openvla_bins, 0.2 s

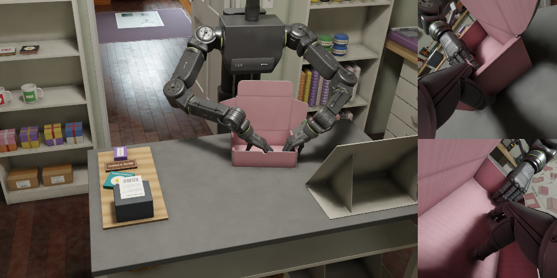R 195 69 1736, 1 86 52, 100 3 -6, 81, tips 13 -7 104, 17 89 104, 3 89 105, -10 90 102, -23 87 86. L 336 63 1738, -2 85 52, 100 2 0, 16, tips 13 -27 103, 16 -56 104, 2 -56 105, -11 -57 101, -22 -58 91. Base. Camera 975, 1 -85 -52

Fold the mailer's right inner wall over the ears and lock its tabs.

128 128 128 128 128 128 255 128 127 127 128 128 128 128 128 128 128 128 128 128 128 128 128 128 128 128 128 128 77 128 129 129 128 128 128 129 128 128 128 128 128 127 128 129 128 128 128
